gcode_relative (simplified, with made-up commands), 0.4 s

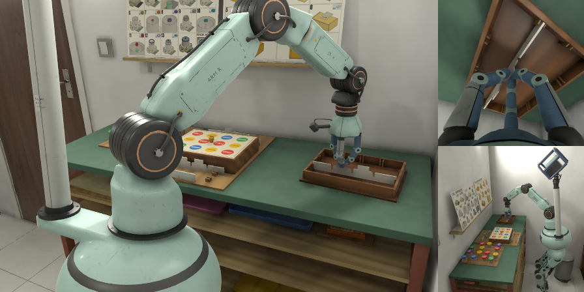R 497 -305 55, -1 -2 -100, 100 -8 -1, 0, tips 0 -10 147, 6 4 146, -5 4 146. Base. Camera -569 -458 535, 82 44 -37, 45 -89 -5

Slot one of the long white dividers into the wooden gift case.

G91 G1 X0.1 Y-0.2 Z-8.9
